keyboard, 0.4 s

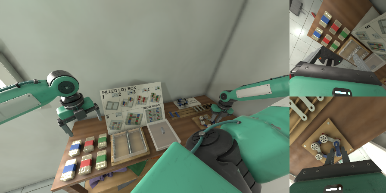R 500 535 464, -1 100 0, 98 0 -21, 23. L -261 353 277, 0 100 0, 73 0 69, 110. Base. Camera 588, 0 58 81, 100 0 0

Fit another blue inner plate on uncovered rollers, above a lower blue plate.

R> a36 r18 w14 q4
